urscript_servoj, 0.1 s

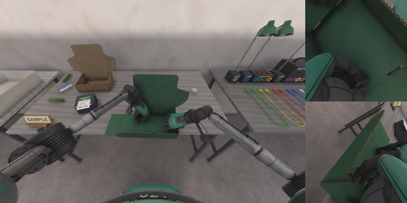R joints 20 42 -38 105 66 -61 -68, 422 -120 826, 31 -2 -95, -7 100 -5, 36, tips 16 22 123, 21 75 125, 4 72 124, -13 68 122, -28 71 109. L joints 49 20 -57 73 54 -82 -53, 497 100 818, 7 45 -89, 2 89 45, 19, tips 22 -45 122, 23 -60 123, 8 -97 125, -13 -108 121, -28 -103 103. Torso joints 320. Base. Head 0 43. Camera 100 1 1377, 70 0 -72, 0 -100 0
servoj([0.3548, 0.7380, -0.6584, 1.8340, 1.1583, -1.0565, -1.1883]) # right
rq_move(159) # right
set_thumb([0.016, 0.022, 0.123]) # right
set_index([0.021, 0.075, 0.125]) # right
set_middle([0.004, 0.072, 0.124]) # right
set_ring([-0.013, 0.068, 0.122]) # right
set_little([-0.028, 0.071, 0.109]) # right
servoj([0.8599, 0.3562, -0.9867, 1.2779, 0.9368, -1.4280, -0.9302]) # left
rq_move(204) # left
set_thumb([0.022, -0.045, 0.122]) # left
set_index([0.023, -0.060, 0.123]) # left
set_middle([0.008, -0.097, 0.125]) # left
set_ring([-0.013, -0.108, 0.121]) # left
set_little([-0.028, -0.103, 0.103]) # left
set_torso([0.320])
set_base([0.000, 0.000, 0.0000])
set_head([-0.0004, 0.7504])

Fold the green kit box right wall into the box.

servoj([0.3720, 0.7245, -0.6729, 1.7674, 1.1858, -1.0650, -1.2674]) # right
rq_move(200) # right
set_thumb([0.017, 0.045, 0.117]) # right
set_index([0.021, 0.061, 0.122]) # right
set_middle([0.005, 0.065, 0.123]) # right
set_little([-0.028, 0.072, 0.109]) # right
servoj([0.8805, 0.3153, -1.0220, 1.2044, 0.9121, -1.4501, -0.9372]) # left
rq_move(240) # left
set_thumb([0.022, -0.073, 0.106]) # left
set_index([0.021, -0.042, 0.115]) # left
set_middle([-0.001, -0.112, 0.123]) # left
set_ring([-0.012, -0.104, 0.124]) # left
set_torso([0.318])
